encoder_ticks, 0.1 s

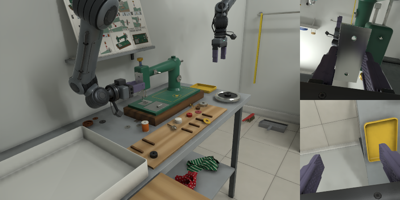R joints 61 84 -124 129 -35 -36 116, 159 -365 181, 0 0 -100, 0 100 0, 94. L joints 8 54 -58 67 -62 68 -25, 223 263 177, 1 -100 -5, 100 1 0, 43. Torso joints 617. Base. Camera -430 854 449, 66 -66 -36, -73 -68 -7
2745,3009,640,3520,1645,1633,3372,94,2136,2667,1394,2811,1347,2822,1760,43,617,0,0,2048

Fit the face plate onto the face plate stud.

2745,3008,640,3519,1646,1633,3372,94,2170,2655,1345,2786,1341,2864,1741,33,617,0,0,2048
